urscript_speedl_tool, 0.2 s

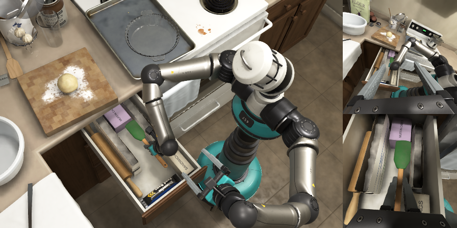R -39 1487 638, -36 85 39, 77 2 64, 15. L 112 1036 385, -44 49 75, 62 -44 65, 80. Camera 1585, 3 88 47, 100 -4 0

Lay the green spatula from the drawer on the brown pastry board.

speedl(in_tool([0.117, -0.011, -0.199, 0.16, 0.02, -0.11]), a=5) # right
rq_move(255) # right
speedl(in_tool([0.000, 0.000, 0.000, 0.00, 0.00, 0.00]), a=5) # left
rq_move(0) # left
